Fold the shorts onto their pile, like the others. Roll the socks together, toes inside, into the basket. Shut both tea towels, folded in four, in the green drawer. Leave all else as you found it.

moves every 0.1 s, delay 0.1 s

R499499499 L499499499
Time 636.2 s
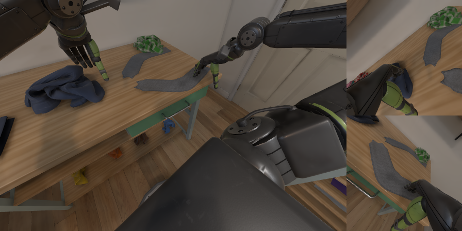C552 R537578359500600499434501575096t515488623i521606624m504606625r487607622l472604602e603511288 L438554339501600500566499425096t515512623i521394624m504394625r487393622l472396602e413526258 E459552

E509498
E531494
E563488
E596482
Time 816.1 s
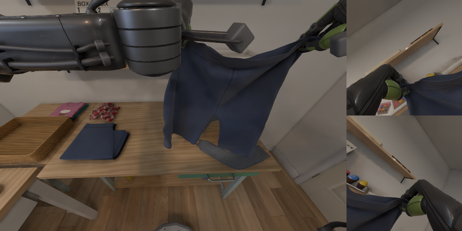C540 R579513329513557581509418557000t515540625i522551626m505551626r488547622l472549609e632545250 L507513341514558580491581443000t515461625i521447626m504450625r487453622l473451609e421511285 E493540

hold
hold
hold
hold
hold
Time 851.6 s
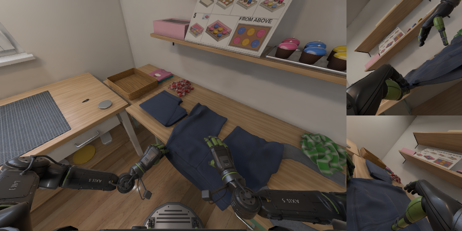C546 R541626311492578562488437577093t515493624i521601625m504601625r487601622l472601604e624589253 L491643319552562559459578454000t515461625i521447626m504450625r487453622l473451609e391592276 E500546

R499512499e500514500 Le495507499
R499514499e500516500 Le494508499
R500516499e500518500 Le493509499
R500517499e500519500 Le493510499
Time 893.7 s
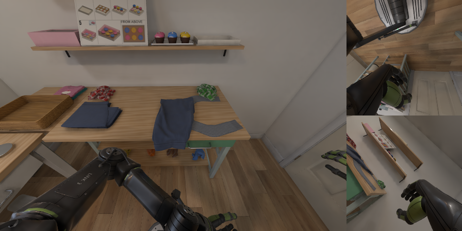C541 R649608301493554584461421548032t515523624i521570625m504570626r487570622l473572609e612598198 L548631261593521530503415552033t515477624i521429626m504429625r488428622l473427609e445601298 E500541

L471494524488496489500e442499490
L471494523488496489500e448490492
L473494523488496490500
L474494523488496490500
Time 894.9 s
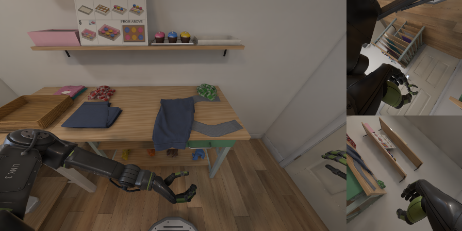C541 R649607301493554584461421548032t515523624i521570625m504570626r487570622l473572609e613598198 L513623293589499545457466584033t515477624i521429626m504429625r488428622l473427609e398569295 E500541

L473493522488496489500
L474494522488495490500
L474493522488495490500
L475493521488496489500e489503490
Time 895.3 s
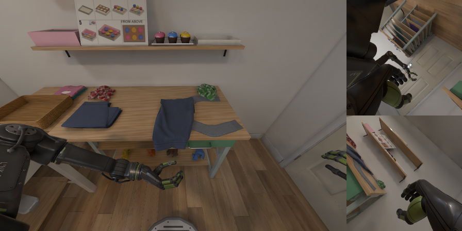C541 R649607301493554584461421548032t515523624i521570625m504570626r487570622l473572609e613598198 L503621302586495551449486585033t515477624i521429626m504429625r488428622l473427609e395565293 E500541

L480495515488496489500e487510487
L486496507489495490500e489516486
L489495504489495490500e492513489
L490496504488495490500e495511492
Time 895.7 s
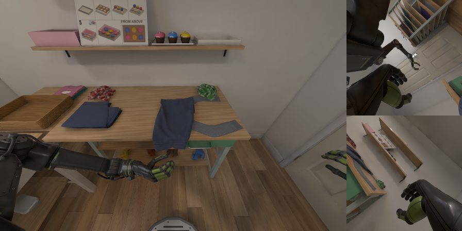C541 R649607301493554584461421548032t515523624i521570625m504570626r487570622l473572609e613598198 L495618308581491557443510582033t515477624i521429626m504429625r488428622l473427609e391568288 E500541

L490496504488496490500e494513490
L489496504489496490500e492514487
L489496503489495490500e495514489
L489496504488495490500
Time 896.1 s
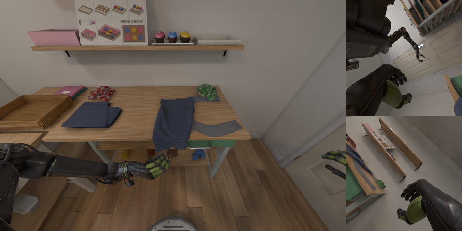C541 R649607301493554584461421548032t515523624i521570625m504570626r487570622l473572609e613598198 L491617310576491564441532574033t515477624i521429626m504429625r488428622l473427609e388574284 E500541

L490496504488496490500
L490495504489496490500
L489496504489495490500
L489496504488495490500
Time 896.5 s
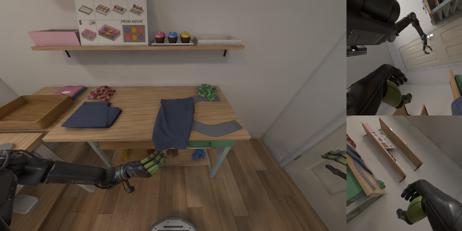C541 R649607301493554584461421548032t515523624i521570625m504570626r487570622l473572609e613598198 L486615312570492571443553563033t515477624i521429626m504429625r488428622l473427609e386577281 E500541

L489496503488496490500e496509490
L489495504488496490500e494509487
L489495504488496490500e495507489
L489495504489496490500
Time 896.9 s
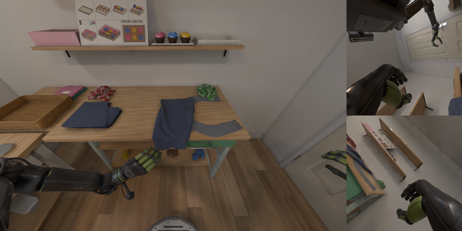C541 R649607301493554584461421548032t515523624i521570625m504570626r487570622l473572609e613598198 L481613314564496577450574546033t515477624i521429626m504429625r488428622l473427609e384581276 E500541

L490496504489495490500
L490495504488495490500
L489495504488496490500
L489495504489496490500
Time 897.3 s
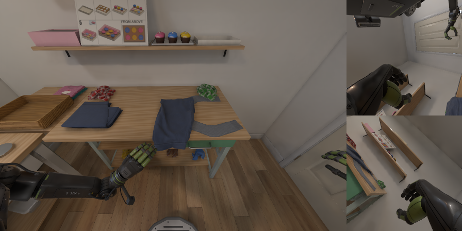C541 R649608301493554584461421548032t515523624i521570625m504570626r487570622l473572609e613598198 L477612316558501581459587528033t515477624i521429626m504429625r488428622l473427609e382582273 E500541

L489496504489495490500
L489495505488495490500
L489495505488496490500
L490495504488496490500
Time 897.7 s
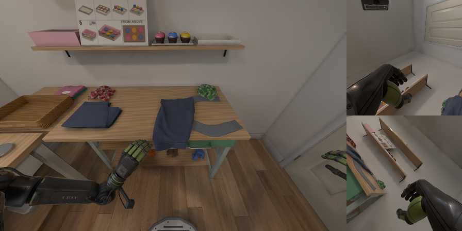C541 R649608301493554584461421548032t515523624i521570625m504570626r487570622l473572609e613598198 L473610318554506584470595512033t515477624i521429626m504429625r488428622l473427609e381583271 E500541

L490495504488496490500
L489495505489495490500
L489495505489495490500
L490496504489496491500
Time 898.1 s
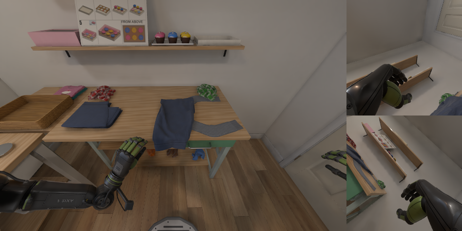C541 R649608301493554584461421548032t515523624i521570625m504570626r487570622l473572609e613598198 L468608320549515586486599491033t515477624i521429626m504429625r488428622l473427609e379582267 E500541

L493497502493498494500
hold
hold
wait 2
L499500501
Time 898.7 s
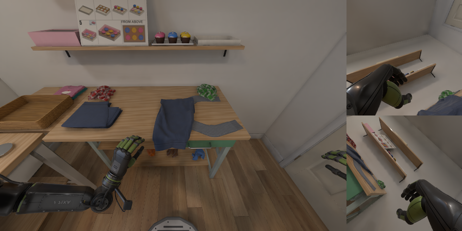C541 R649608301493554584461421548032t515523624i521570625m504570626r487570622l473572609e613598198 L466608321548517586492598485033t515477624i521429626m504429625r488428622l473427609e379582266 E500541

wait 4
R500498501499500499500
R502497502498501498500
R504496504496502496500 L499500501
R505495506494503494500
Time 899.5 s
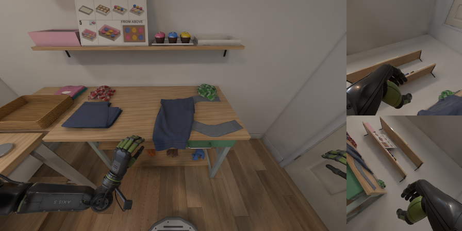C541 R650607301494555583460422549032t515523624i521570625m504570626r487570622l473572609e614597198 L466608321548517586492598485033t515477624i521429626m504429625r488428622l473427609e379582266 E500541

R506494508493503492500e510481497
R506493510493503491500e512477498
R506491513492504489500e513475499
R506491517491504487500e514473502
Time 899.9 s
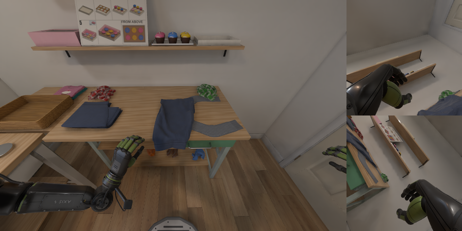C541 R653605305506564576454434559032t515523624i521570625m504570626r487570622l473572609e619587198 L466608321548517586491598485033t515477624i521429626m504429625r488428622l473427609e379582266 E500541

R503490521492504486500e515470505 L499499500
R499490524493503485500e515469508
R494490528494502483500e515469512
R488491533495501483500e515467516
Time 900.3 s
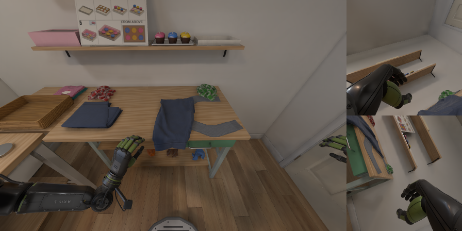C541 R655603313522570568446450568032t515523624i521570625m504570626r487570622l473572609e624577200 L466608321548517586491598485033t515477624i521429626m504429625r488428622l473427609e379582266 E500541

R480493537497499483500e515467522
R471496540499497484500
R461500541501495485500
R450504541503493487500
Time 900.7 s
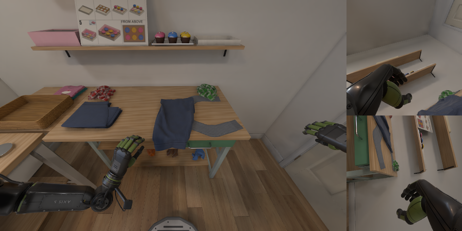C541 R648600328538566565435469569032t515523624i521570625m504570626r487570622l473572609e631564209 L466608321548517586491598485033t515477624i521429626m504429625r488428622l473427609e379582266 E500541

R439508539505491490500
R429512533507489494500
R419515526508487497500
R413516518509487501500
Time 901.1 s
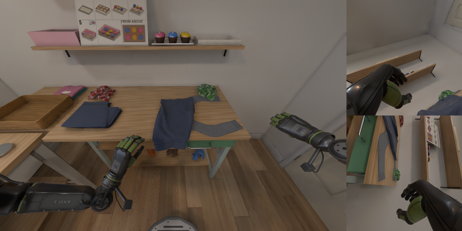C541 R623604345538555574422475558032t515523624i521570625m504570626r487570622l473572609e634557225 L466608321548517586491598485033t515477624i521429626m504429625r488428622l473427609e379582266 E500541

R409515508510487506500
R407513497510487511500e495517539 Le500500500
R409510488509487515500e493525533
R409507479509488519500e490533531
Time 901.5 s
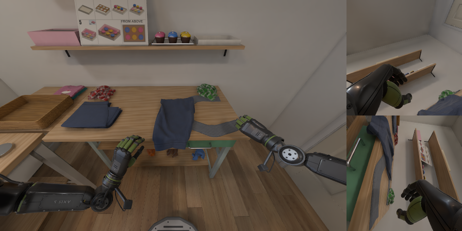C541 R581611349517545588416461537032t515523624i521570625m504570626r487570622l473572609e633563246 L466608321548518586492598485033t515477624i521429626m504429625r488428622l473427609e379582266 E500541

R418501472509490522500
R431495469507493523500
R441489467505494524500e485534516
R451485466504496525500e485536509
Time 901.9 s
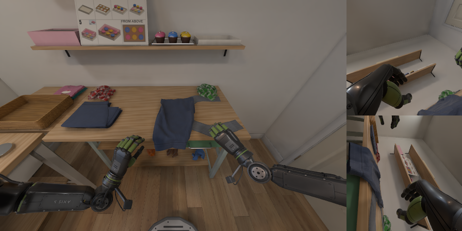C541 R549611339493537593427435521032t515523624i521570625m504570626r487570622l473572609e629574255 L466608321548518586492598485033t515477624i521429626m504429625r488428622l473427609e379582266 E500541

R461483467504498525500e485535505
R471482470503500524500e485532503
R480482473501501523500e485529500
R486483477500502521500e486527497
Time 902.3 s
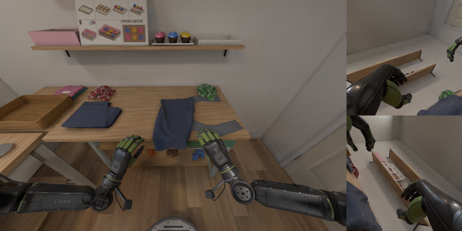C541 R531604326479527594456412515032t515523624i521570625m504570626r487570622l473572609e623589258 L466608321548517586492598485033t515477624i521429626m504429625r488428622l473427609e379582266 E500541

R491485480500503519500e487524496
R496487483500503516500e488520495
R498489487500503513500
R500491490500502510500
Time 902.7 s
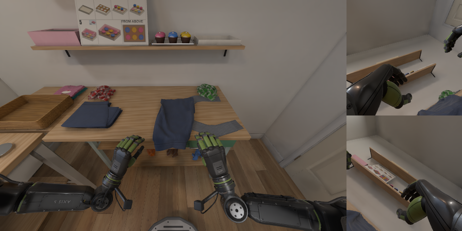C541 R527597317476520595484403517032t515523624i521570625m504570626r487570622l473572609e618599256 L466608321548517586492598485033t515477624i521429626m504429625r488428622l473427609e379582266 E500541

R500494493500502507500
R501497496500501504500
hold
R500499499
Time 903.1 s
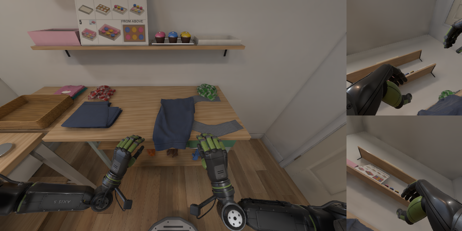C541 R527594314477518596495402517032t515523624i521570625m504570626r487570622l473572609e615603255 L466608321548517586492598485033t515477624i521429626m504429625r488428622l473427609e379582266 E500541

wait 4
R501499499
hold
R501499499
hold
hold
R501500499
R501503499 L500503499
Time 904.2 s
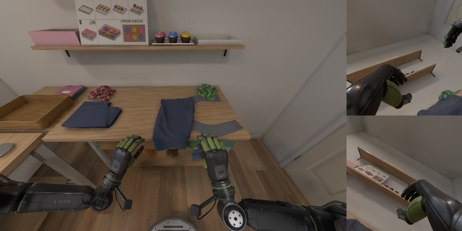C541 R527594314476518596495402517032t515523624i521570625m504570626r487570622l473572609e616602255 L466608321548517586492598485033t515477624i521429626m504429625r488428622l473427609e379582266 E500541

R500509499e499511498 L500509499e501508503
R500516499e499520499 L501516499e500516502
R500522499e499524500 L501521500e500522500
R501524500e499523500 L500525499e501524500
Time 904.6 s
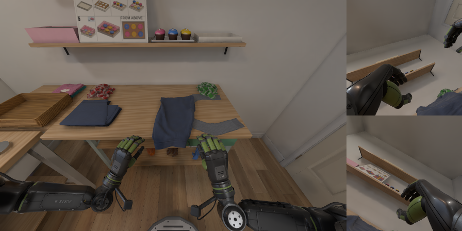C541 R527595314476518596495402517032t515523624i521570625m504570626r487570622l473572609e615602254 L466608321548517586492598485033t515477624i521429626m504429625r488428622l473427609e379580267 E500541

R500526500e499524499 L500527499e502525501
R500523500e499523500 L500523500e501523500
R500520499e499522500 L500519500e500521500
R501520499e500521500 L500520500e500521500
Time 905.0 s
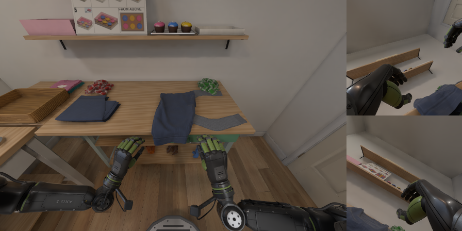C541 R527596314476518596496402517032t515523624i521570625m504570626r487570622l473572609e615602254 L466610321548517586492598485033t515477624i521429626m504429625r488428622l473427609e380581267 E500541

R501520500e500521500 L500521499e500521500
R500521500e499521501 L501521499e500521500
R500520500e499521500 L501520500e500521500
R500520500e499521500 L500519500e500521500
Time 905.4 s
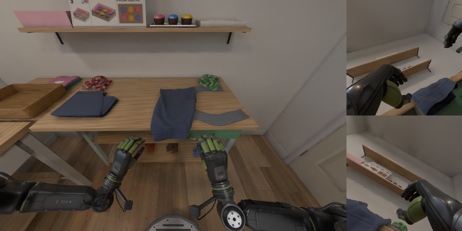C541 R527596314476518596495402517032t515523624i521570625m504570626r487570622l473572609e615602254 L466610321548517586492598485033t515477624i521429626m504429625r488428622l473427609e380581267 E500541

R500519500e500521500 L500519500e499520499
R501517500e500521501 L500517500e499519499
R501513499e500519501 L500513500e498516499
R500506500 L500506500e499509499
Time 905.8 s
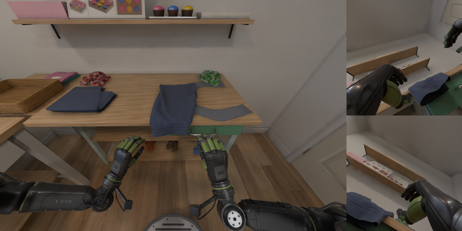C541 R527595314476518596495402517032t515523624i521570625m504570626r487570622l473572609e615602254 L466609321548517586492598485033t515477624i521429626m504429625r488428622l473427609e380581267 E500541

R500501500
hold
hold
hold
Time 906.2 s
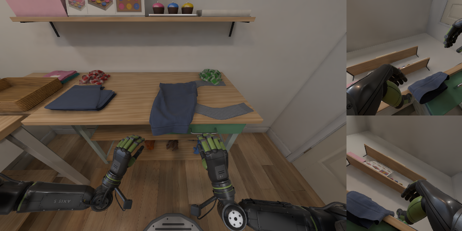C541 R527594314476518596495402517032t515523624i521570625m504570626r487570622l473572609e616603255 L466608321548517586492598485033t515477624i521429626m504429625r488428622l473427609e379581267 E500541

R498503502501500501500t500497500i500503500m500503499r500503500l500503500 L501500501t500501500i500499500m500499500r500499500l500498500
R496506504t500486500i500515500m500515499r500515500l500515500 L501500502501500500500t500513500i500487500m500487500r500488500l500487500
R495507505502500500500t500474500i500526500m500524500r500526500l499524497 L501500502502500499500t500525500i500475500m500475500r500481501l500478497
R495506505502500500500t500472500i500530499m500529500r500530500l500525493 L501500502502500499500t501528500i500472499m500474501r500470500l499476494
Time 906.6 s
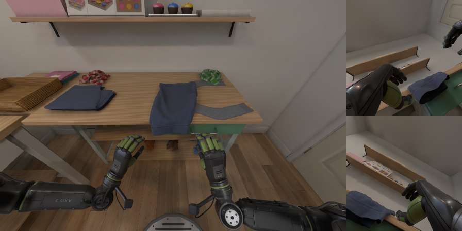C541 R526596315476516596496401516051t515514624i521580626m504580625r487580622l472583610e614604255 L466608322548516586492599486049t515485625i521421626m504421626r488421622l472418610e379582267 E500541

R495506505502500501500m500521500r500521499l500516493 L501500502502500499500t500520499m500478500r500478499l500483494
R495506504t500489498 L501500502t500512498i500492499m500488499r500486498l500491496
R495506504502500500500m500504500 L501500502501500499500i500495499
R495507505502500500500i500501500l500500501 L501500503502500499500
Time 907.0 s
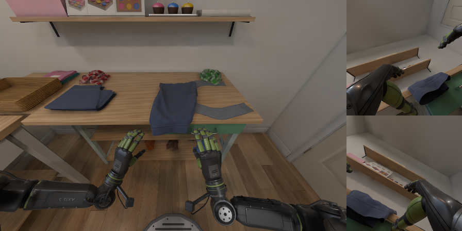C541 R524598317476513596497401513096t515489623i521605624m504605625r487606622l472604602e611607256 L467608323549514586493599488096t515511624i521396625m504394626r488394622l472397603e381583268 E500541

R496507505502500501500 L501500503502500499500
R495506505l500501500 L500500502502500499500
R495506505501500500500l500501499 L501500502
R495506504502500500500 L501500502501500499500
